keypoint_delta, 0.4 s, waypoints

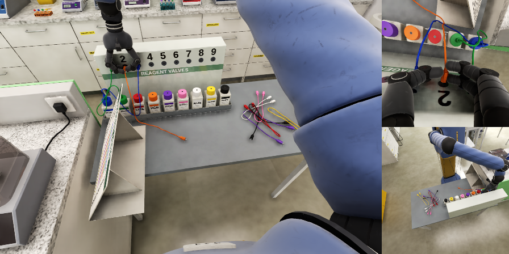R -302 476 730, -6 100 -5, -97 -7 -23, 4, tips 0 -15 159, 15 9 161, -15 14 161. Base. Camera 1507, 0 77 64, 100 0 0

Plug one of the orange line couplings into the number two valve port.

R500497507495501499504501501t500511494i500490494m500488494 B500500500
